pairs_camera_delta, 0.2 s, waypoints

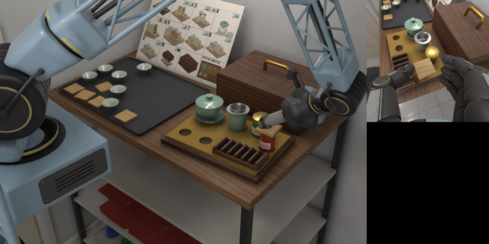R 255 -9 1259, -33 20 92, 88 -28 38, 65, tips 0 -45 176, 30 43 178, 0 43 178, -30 43 178. Base. Camera 838, -3 -83 -56

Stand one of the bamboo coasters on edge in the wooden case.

position x=+1 y=+3 z=+2 rotation rx=+4.3 ry=-7.0 rz=-1.6 grip=+2 thumb thumb_x=+0 thumb_y=-1 thumb_z=+0 index index_x=+0 index_y=+1 index_z=+0 middle middle_x=+0 middle_y=+1 middle_z=+0 ring ring_x=+0 ring_y=+1 ring_z=+0 | base forward=+0 left=+0 turn_left=+0.0
